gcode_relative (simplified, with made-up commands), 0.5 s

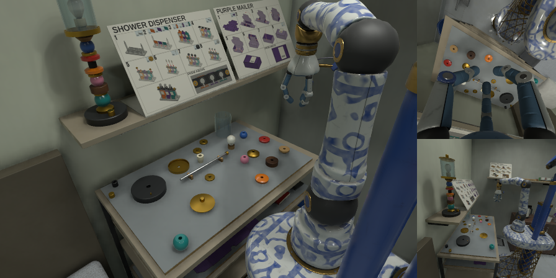R 314 -241 367, 0 0 -100, 0 100 0, 30, tips 0 -23 147, 19 11 146, -19 11 146. Base. Camera -98 485 734, 65 -54 -54, -66 -75 -5

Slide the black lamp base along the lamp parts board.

G91 G1 X23.2 Y18.4 Z-12.2 A2.4 B-1.5 C-9.0 S30.0
M100 (base) -0.3 -0.1 0.0
